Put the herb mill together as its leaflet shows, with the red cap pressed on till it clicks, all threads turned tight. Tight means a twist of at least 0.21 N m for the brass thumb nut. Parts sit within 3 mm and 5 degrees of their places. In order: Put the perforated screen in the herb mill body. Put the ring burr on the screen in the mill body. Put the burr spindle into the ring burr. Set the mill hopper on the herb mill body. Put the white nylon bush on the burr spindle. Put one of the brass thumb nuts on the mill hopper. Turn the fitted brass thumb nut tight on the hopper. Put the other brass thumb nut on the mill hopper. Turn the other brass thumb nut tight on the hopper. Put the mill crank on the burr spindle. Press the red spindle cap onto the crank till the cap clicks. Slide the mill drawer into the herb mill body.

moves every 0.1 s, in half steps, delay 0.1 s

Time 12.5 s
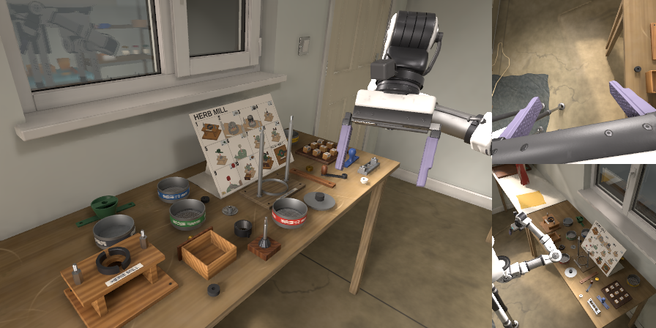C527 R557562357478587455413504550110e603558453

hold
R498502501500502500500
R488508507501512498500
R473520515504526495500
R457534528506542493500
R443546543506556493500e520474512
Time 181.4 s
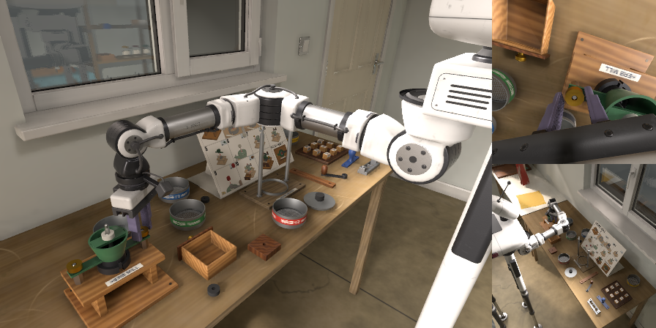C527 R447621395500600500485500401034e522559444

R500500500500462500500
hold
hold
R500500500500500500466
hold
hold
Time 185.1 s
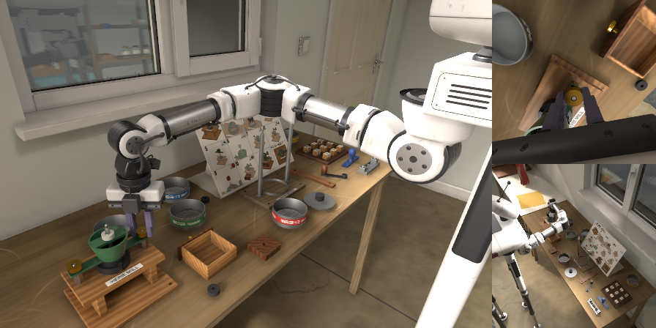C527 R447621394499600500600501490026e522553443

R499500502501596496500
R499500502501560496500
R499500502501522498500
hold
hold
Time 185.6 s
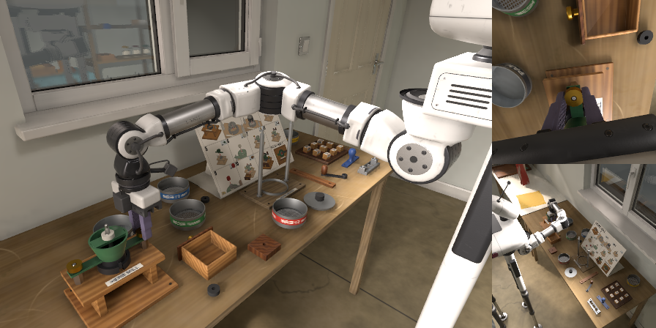C527 R447621394500600500579500438026e522551442

R500500500500500500510
R500500500500500500508
hold
hold
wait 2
R500500500500492500500
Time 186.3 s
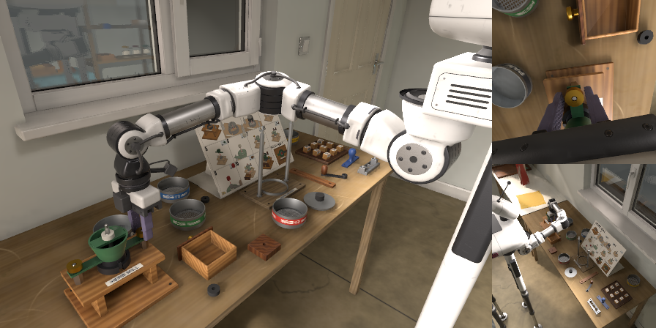C527 R447621395500600500578500438034e522550442

R500500500500456500500
R500500500500416500500
R500500500500400500500
R500500500500398500500
R500500500498396499500
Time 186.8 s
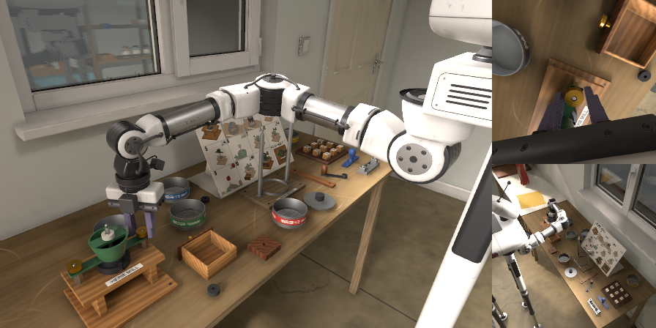C527 R447621394500600500600500495034e521552443

R500500500498396499500
R499500502499396502500
R499500502499396502500
R500500500500396500500
R500500500500396500500
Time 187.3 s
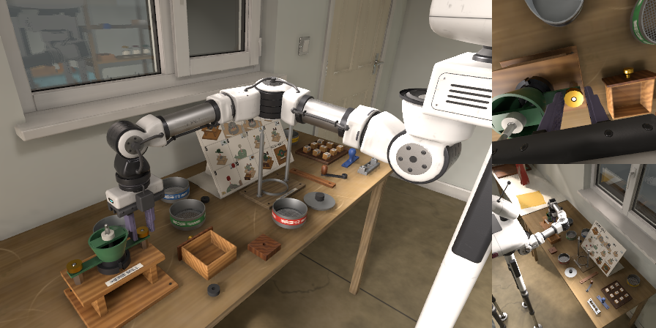C527 R447621395500600500560500580034e522554443

R500500500500396500500
R500500500500396500500
R500500500498396501500
R500500500498396501500
R500502500500398500500
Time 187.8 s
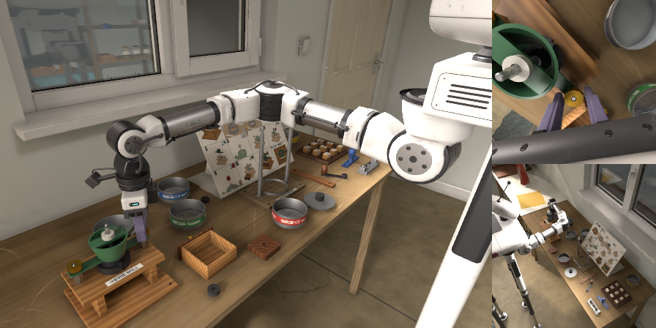C527 R447621395500600500466500594034e522556443

R500502500500398500500
R500500500500396500500
R500498500499396502500e501510502
R500500500498396501500
R500500500500396500500
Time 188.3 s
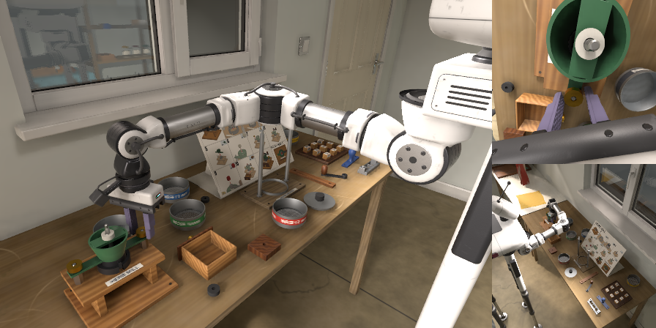C527 R447621394499600500403499525034e522558444

R500500500500396500500
R500500500500396500500
R500500500500396500500
R500500500500396500500
R500500500498396499500
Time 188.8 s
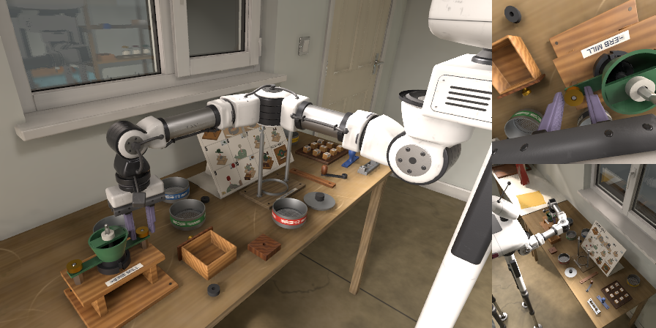C527 R447621395500600500426500433034e522559444

R500500500498396499500
R500500500500398500500
R500500500499404502500
R500500500500440500500
R500500500500478500500
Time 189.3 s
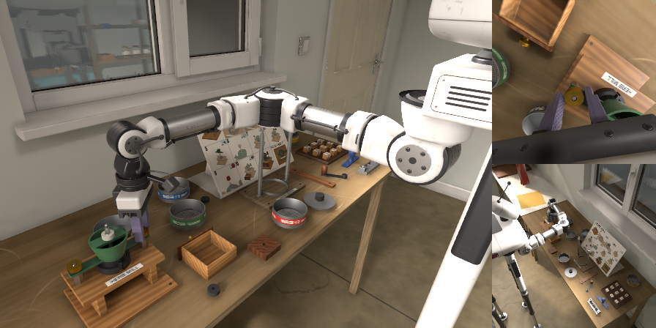C527 R447621395500600500508500400034e522560444

hold
hold
R500500500500502500466
hold
hold
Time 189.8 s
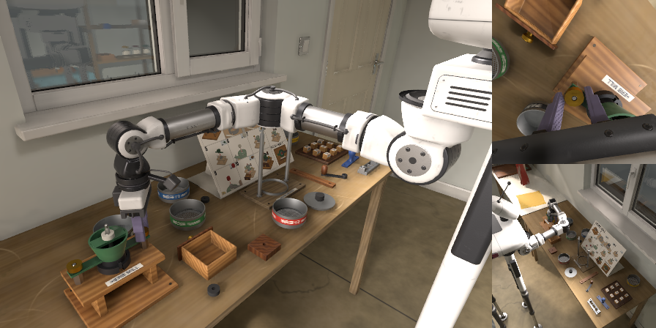C527 R447621394500600500512500401034e522560444

hold
hold
hold
R499500502500506500500
R499500502500544500500
R499500502500584500500
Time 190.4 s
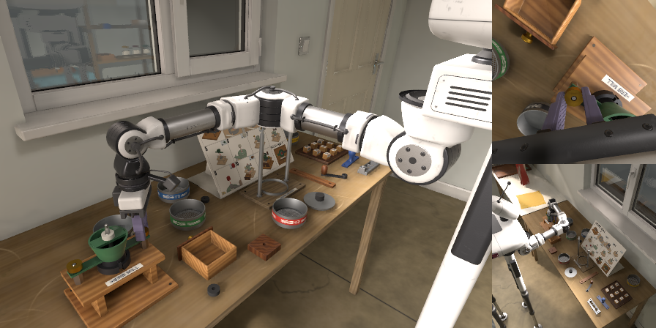C527 R447621394500600500510500401026e522560444

R499500502501602498500
R499500502501604498500
R499500502502604499500e502500501
R499500502502606499500
R499500502502606499500
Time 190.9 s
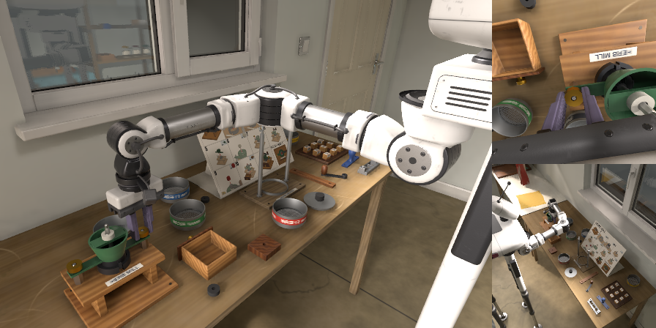C527 R447622394500600500429500429026e522560444

R499500502502604499500
R499500502502604499500
R499500502501606498500
R499500502501606498500
R500500500502604499500
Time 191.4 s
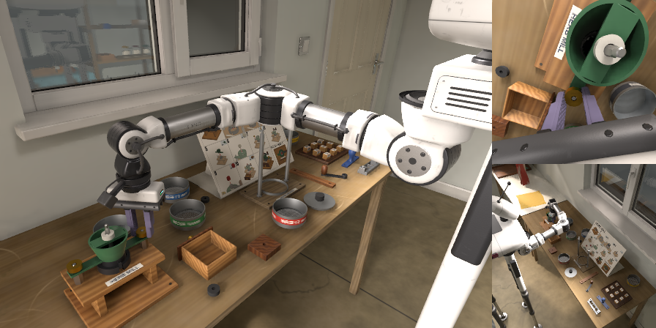C527 R447622395500600500402500521026e522558444

R500500500502604499500
R500500500501604498500e500500500
R499500502501604498500
R499500502501604498500
R500500500501606498500
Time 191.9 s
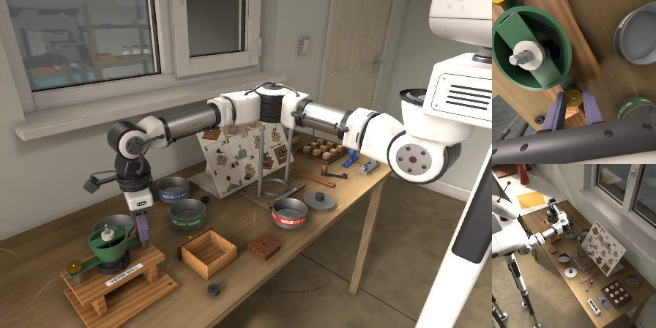C527 R447622394500600500463500593026e522557444

R500500500501606498500
R500500500501606498500
R499500502502600501500
R499500502502564501500
R500500500500524500500
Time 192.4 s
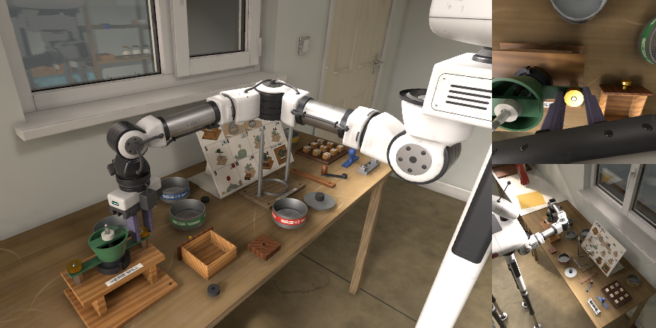C527 R447622394500600500555500584029e522555443

hold
hold
R500500500500502500510
R500500500500502500507
hold
hold
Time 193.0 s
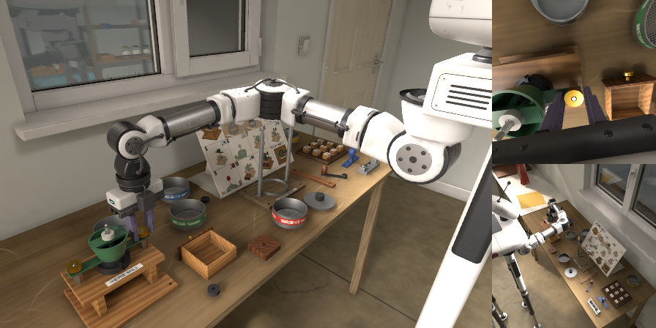C527 R447622394500600500563500578037e522555443

R500500500
hold
hold
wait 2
R509464505500504500500
R524436513500508500500
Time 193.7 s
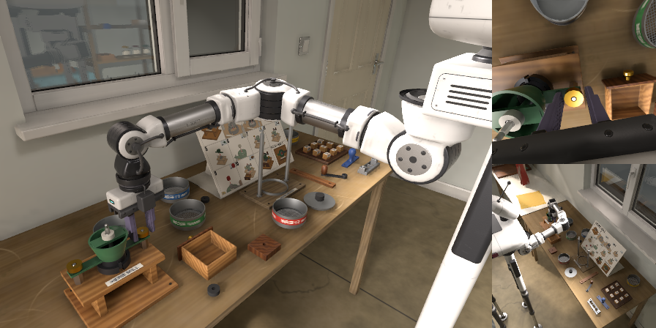C527 R447622394500600500563500577035e522555443

R553448527500518500500
R582478541500530500500
R595496548500534500500e579490569
R597502549501536498500
R597504549501536498500
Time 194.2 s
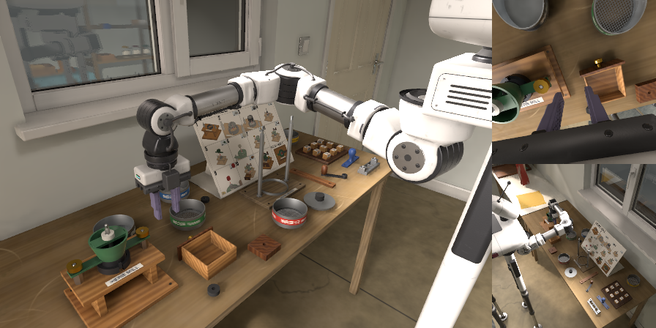C527 R463612403499600500578501563035e536547456

R597504549500534500500
R595504553498534499500
R595504555499534498500
R594504557501536498500
R593502556501536498500
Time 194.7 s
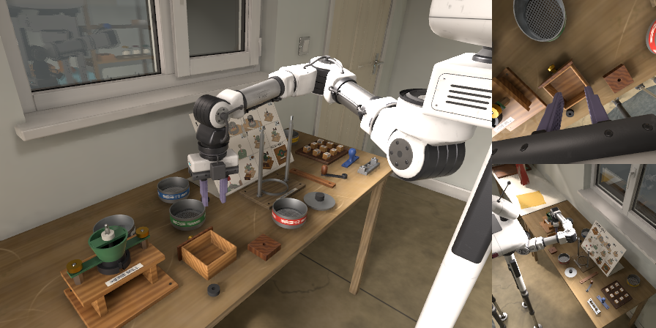C527 R490613416499600500594501534035e561544469

R592500558500534500500
R591500562500534500500
R588500563499534498500e619500505
R587500563499534498500
R586502565500534500500
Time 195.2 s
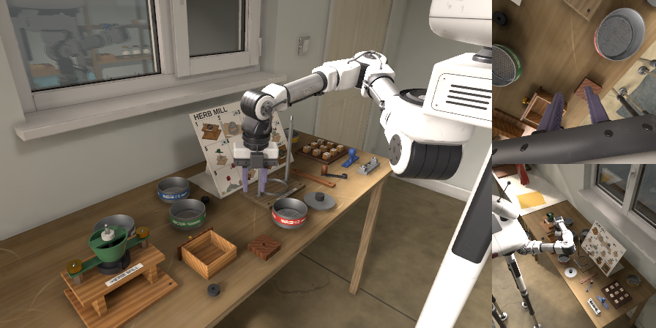C527 R515613432499600500600501502035e593541474

R585500569500534500500
R583500570501534498500
R581500570501534498500
R580500571501536498500
R580500573500536500500e591506454
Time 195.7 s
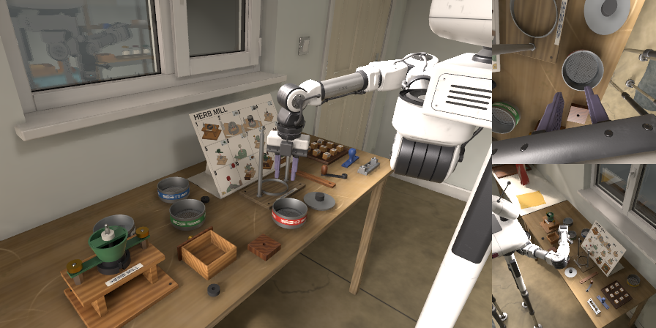C527 R538614451500600500595500470035e625541467

R577502575500534500500e583510454
R577506577501534498500
R574510578501534498500
R572514580500534500500
R571518581500534500500
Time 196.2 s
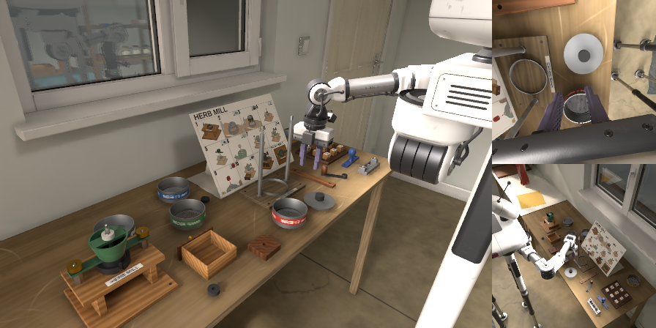C527 R559615471500600500580500440035e647542455

R569522581501534498500
R567526580501534498500
R563530579500534500500e517526490
R563532581502536501500
R561534581502534499500
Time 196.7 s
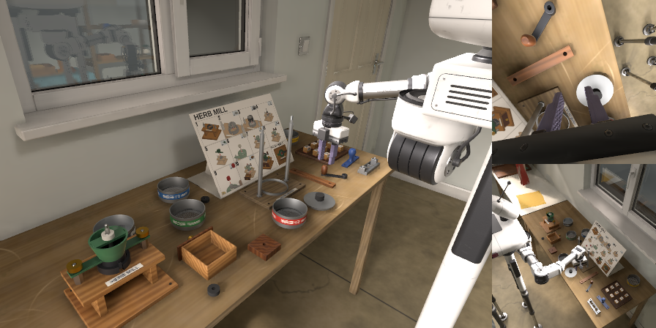C527 R578621493499600499557500418035e655547449

R558534578501532498500
R553532570500530500500
R540532552500524500500
R524530533502516499500
R510520517502508499500
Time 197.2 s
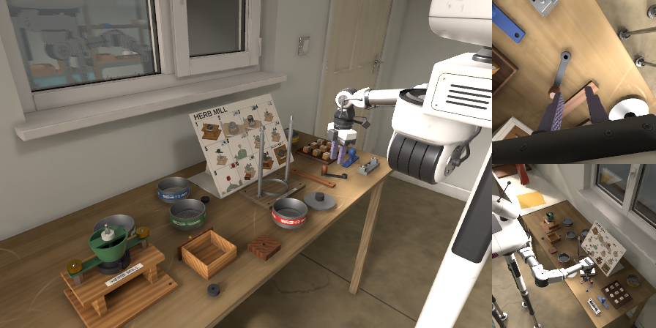C527 R594630512499600499530499405035e655553450

R504508507
hold
hold
hold
R526520505500500500505
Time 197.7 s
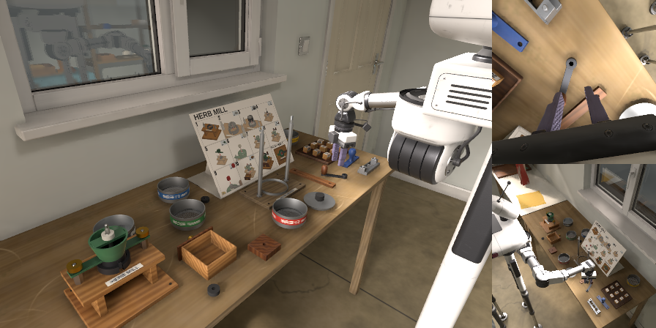C527 R595633515500600500527500404035e655554451

R549540509
R545550508
R526552505
R514546502
R508534502
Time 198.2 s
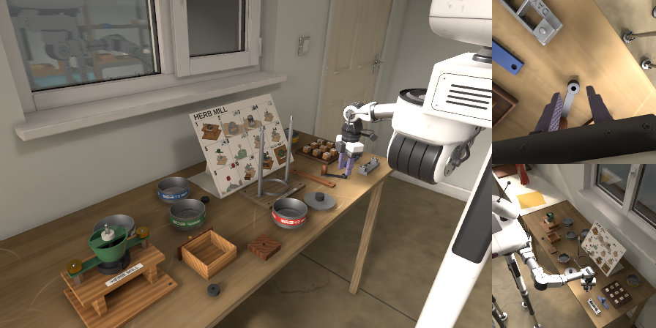C527 R604644516500600500527500404040e657560449

R504520501
R502510501
hold
hold
hold
R500500500500500500460
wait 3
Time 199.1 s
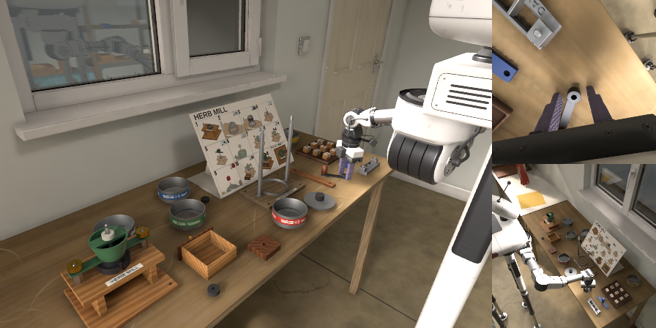C527 R605648516500600500527500404040e657562449

hold
hold
hold
hold
R500486500500498500500
R500462500500496500500
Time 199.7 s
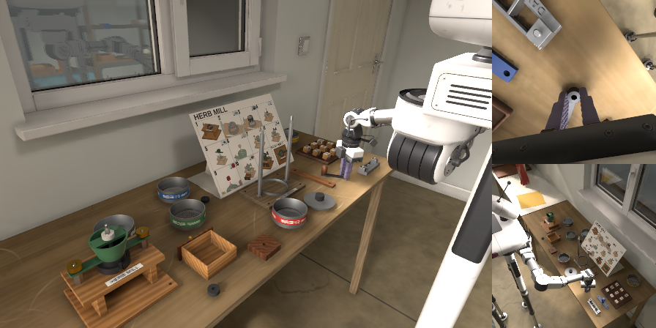C527 R605648516500600500527500404019e657562449

R500440500500486500500
R500430500500472500500e507468489
R497428497500464500500e504474493
R487432486499462502500e505470491
R476444473500462500500e502468492
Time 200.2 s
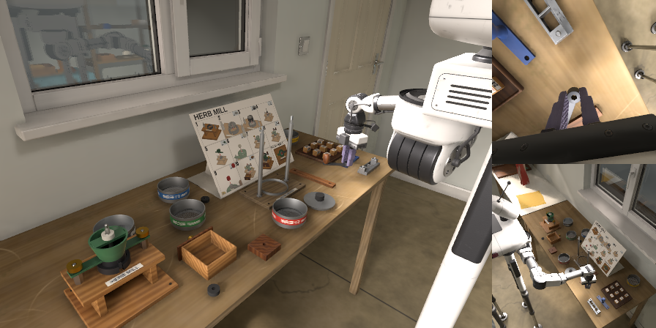C527 R604633516500600500545500410019e658555447

R463460459500462500500e502476492
R453474452500462500500e501488496
R450482449499462502500e498490499
R448486449499462502500e498488499
R448488447500462500500e495490503
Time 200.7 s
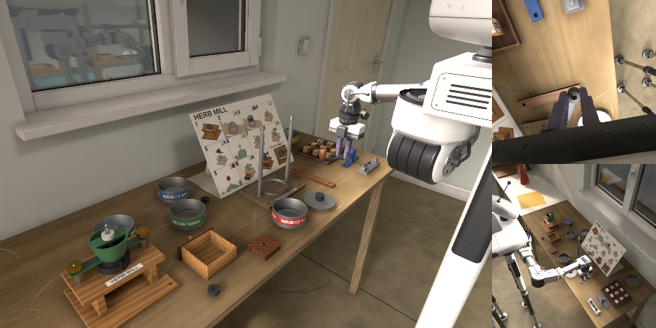C527 R594622505500600501574500432019e659549445

R448490447500462500500e492498508
R448494447498462499500e491498510
R448496447498462501500
R448494447499462502500
R449496445500462500500
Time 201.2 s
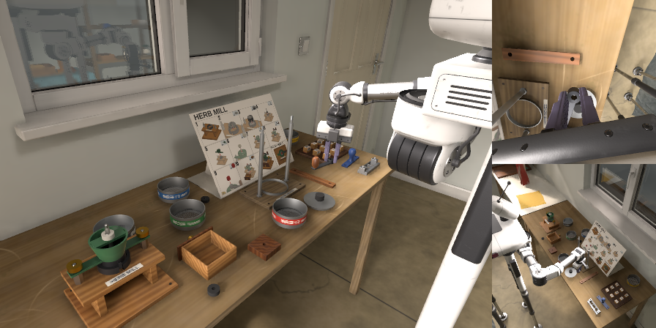C527 R580620491500600500593500463019e657547447

R449498445500462500500
R448498447499462502500
R448498447499462502500
R448498447500462500500
R448498449500462500500
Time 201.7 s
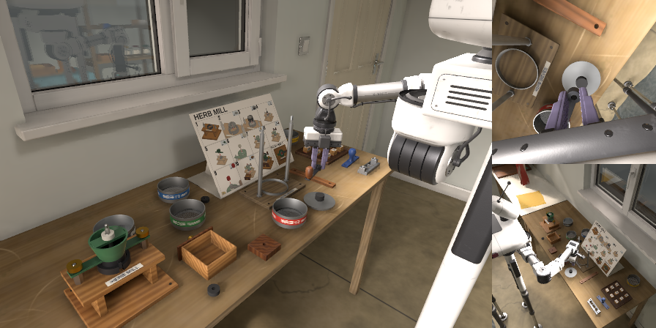C527 R565620476500600500600500499019e651547452

R446496448498462499500
R446496446498462499500
R448496447500462500500
R448498447499462502500e452508533
R446496448499462502500e447510533
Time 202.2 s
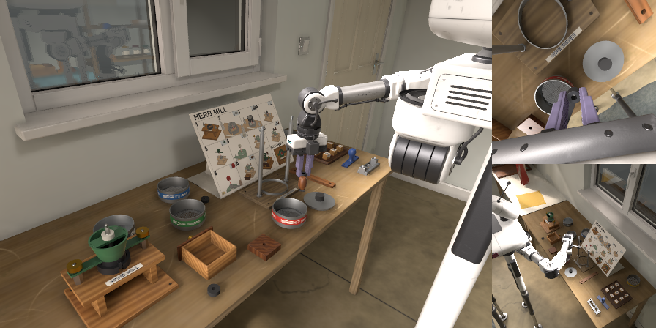C527 R551619461501600500594499535019e639546461

R446496448500460500500
R446496448500462500500
R445494450500462500500
R445494450498462501500
R445494450498462501500
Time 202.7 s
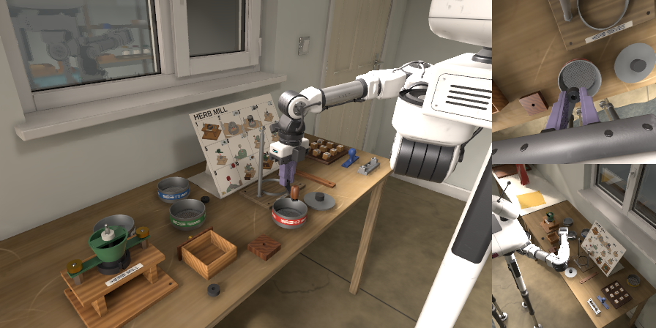C527 R536618447500600501575499566019e621546470

R445492450500462500500
R445492452500462500500
R443492451500462500500
R443490451500462500500
R442488455500462500500
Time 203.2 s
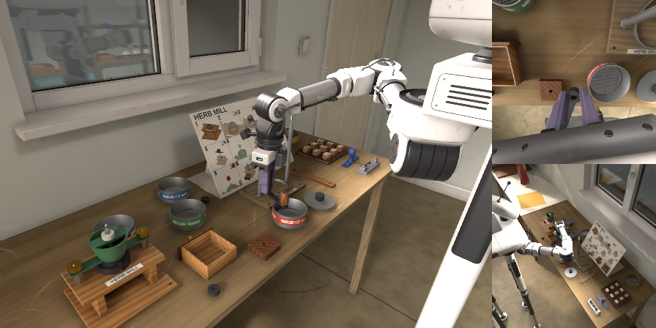C527 R520616434500600500546500589019e599546475

R441486457498462501500e421508499
R441486457498462501500e422508496
R441484457500462500500e420504491
R441484459500462500500
R440484461500462500500
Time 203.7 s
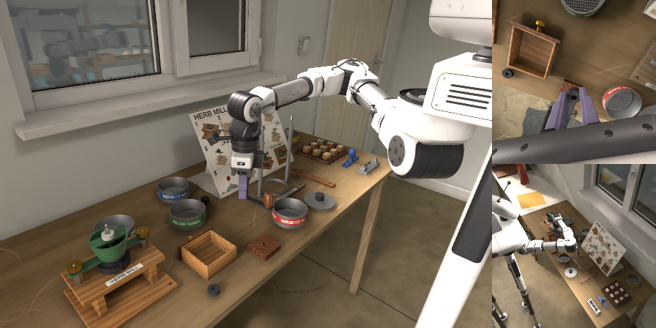C527 R504612422500600500511500599019e577547474

R438484460499462502500
R438484460499462502500
R438484462500462500500
R438482462500462500500
R438482462500462500500
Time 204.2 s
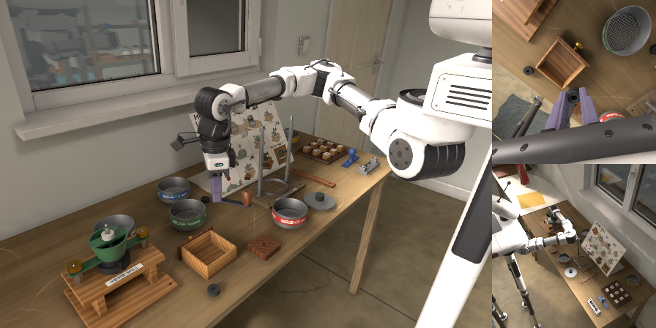C527 R487608412500600500475500597019e556547468

R437482464500462500500
R437484466499462502500
R437484466499462502500
R437484466500462500500
R437484466500462500500
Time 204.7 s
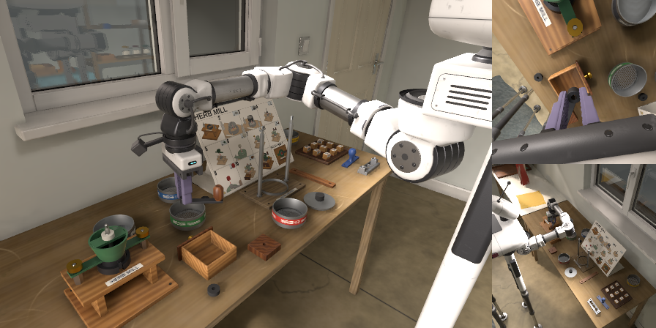C527 R469603402500600500442500581019e539547458

R437484466500462500500
R436482468499462502500
R434484468499462502500
R434484468500462500500
R436486468500462500500
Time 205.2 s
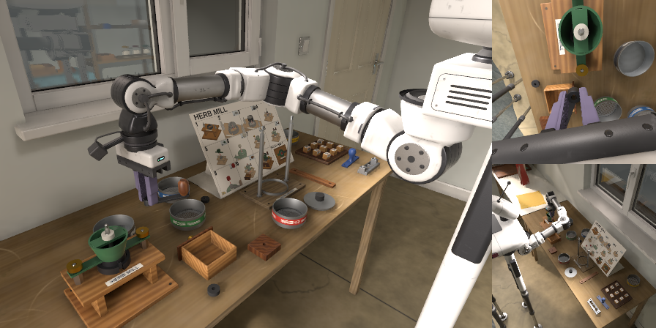C527 R451598393500600500416500555019e524547445

R436486468499462502500
R445496473499468502500
R462514481502476501500
R478520490502486501500
R489512495
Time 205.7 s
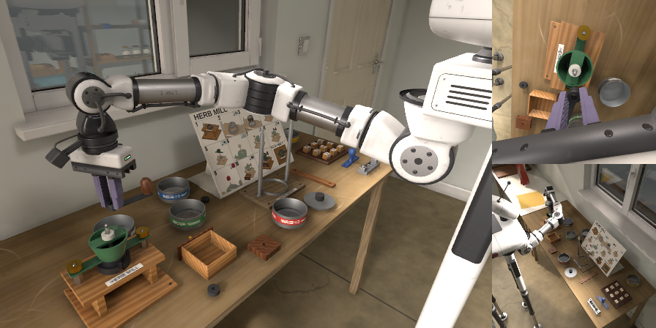C527 R436597385501600500404501526019e513548429

hold
hold
R500500500
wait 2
R497504487
R494508476502500501500
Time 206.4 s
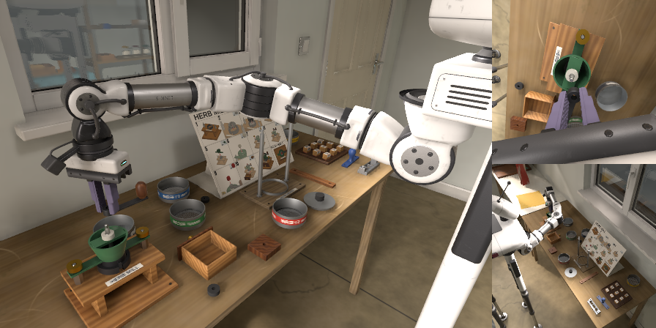C527 R434598385500600500403500524019e512549428

R496512478
R497512489501500502500
R499510496
R501510498
R500512500
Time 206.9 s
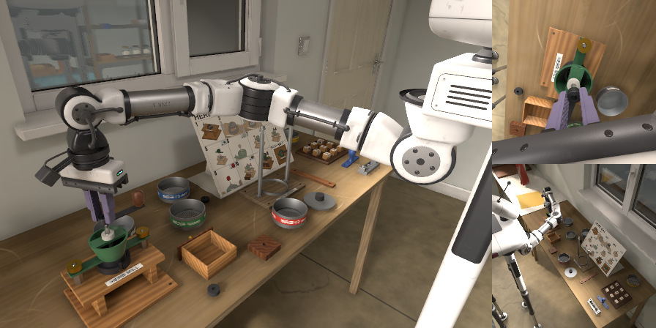C527 R433601381499600501403499524019e511550426

R500514500
R500516500
R500516500
R500510500
hold
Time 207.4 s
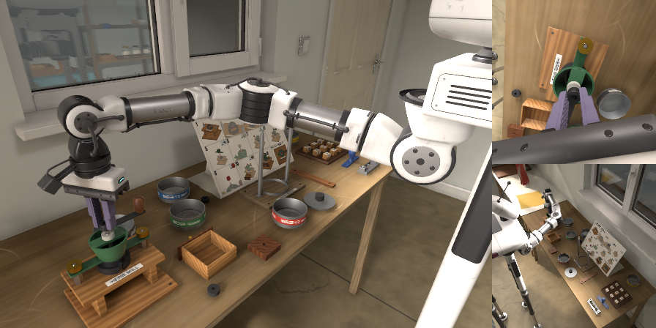C527 R433605381499600501403499524019e511552426

hold
R500504500
R500510500
R500512500
R500510500
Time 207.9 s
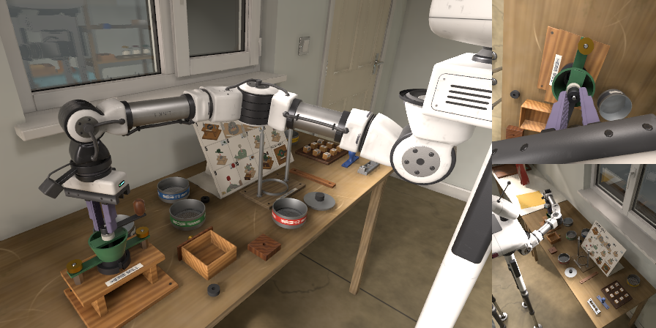C527 R433607381499600501403499524019e511553426

R500506500
hold
hold
R500502500500500500519
hold
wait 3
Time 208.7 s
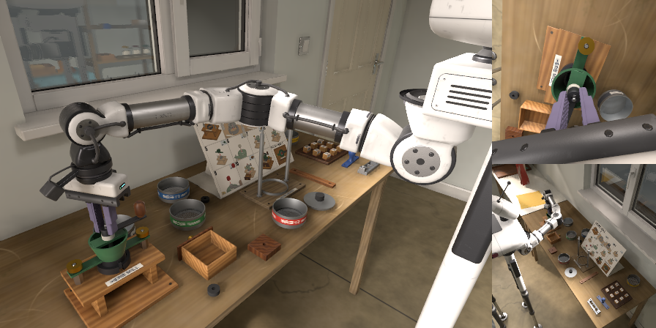C527 R433608381499600501403499524020e511553426

hold
hold
hold
R499462502
R503426505498502499500
R522422516490510506500
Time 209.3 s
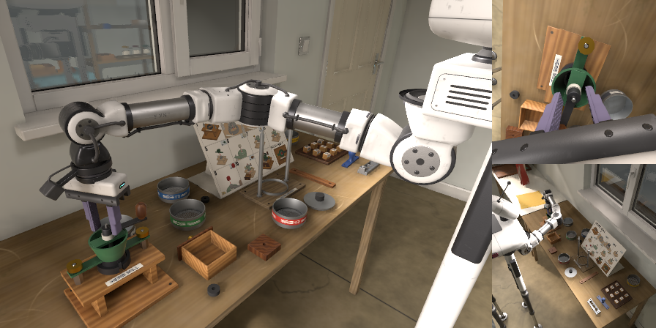C527 R433605381499600501403499524038e511552426

R543442532480518511500
R556458546476522512500
R561468552474524512500e579514604
R565474551474524514500e587524600
R564474553475522514500
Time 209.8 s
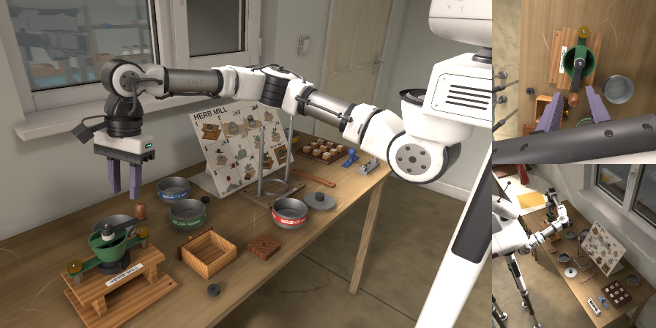C527 R445590390489598486408495540038e525548446

R564472553475522514500
R564472553475522514500
R563470552475522514500
R563470552475522514500
R562468554475522514500
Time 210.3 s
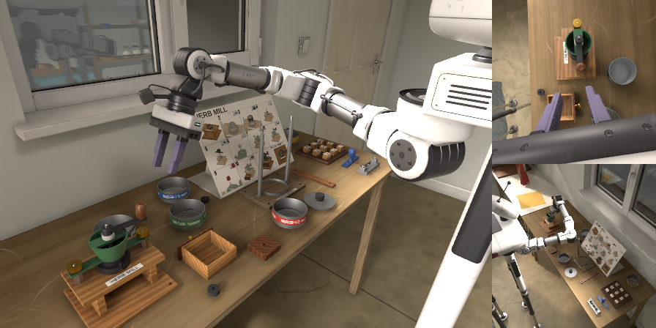C527 R462583404470590469419494559038e553555468

R560468554475520514500
R559468551477520515500
R555470548479518515500
R549474542482516514500
R538478535485512510500
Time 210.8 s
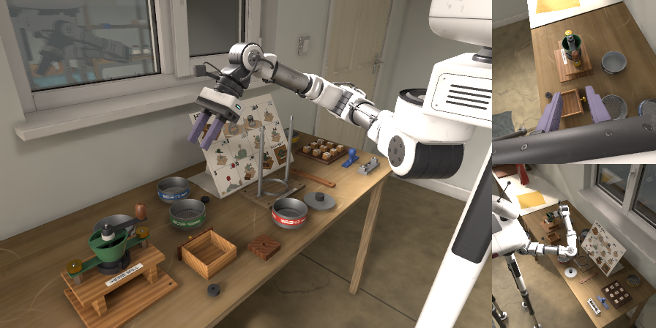C527 R479574418451576458433498574038e582567476

R521488520492506506500
R507498506498502501500
hold
hold
hold
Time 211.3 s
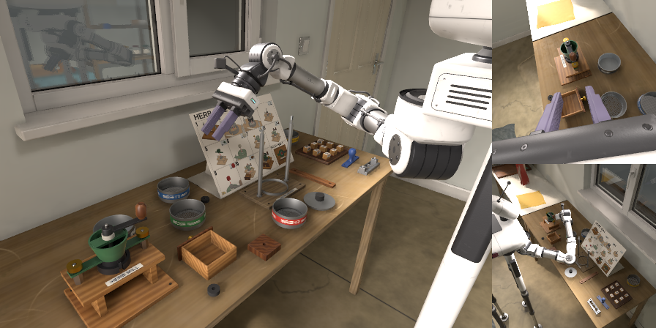C527 R484571422444571456438500578038e592572476

B501498500
B502495499
B504491498
B505487496
B507484495
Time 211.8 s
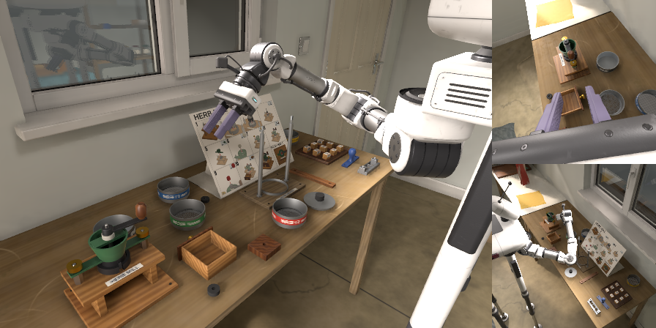C527 R486571426444571456438500579038e593572479

B508481495
B509477495
B511474494
B512471492
B513469491
